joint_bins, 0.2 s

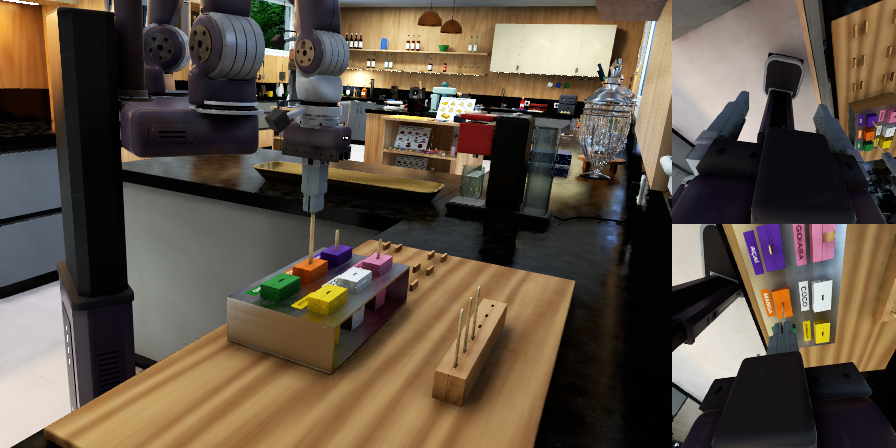R joints 74 0 43 125 0 12 -104, 120 -404 209, 0 1 -100, 50 -87 -1, 1. L joints -27 6 18 113 0 44 28, 348 39 337, 0 0 -100, 0 -100 0, 94. Torso joints 939. Base. Camera -300 -1109 404, 53 80 -27, 84 -54 6

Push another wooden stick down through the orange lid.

127 136 135 123 128 118 129 0 128 128 128 128 128 128 128 255 128 128 128 128
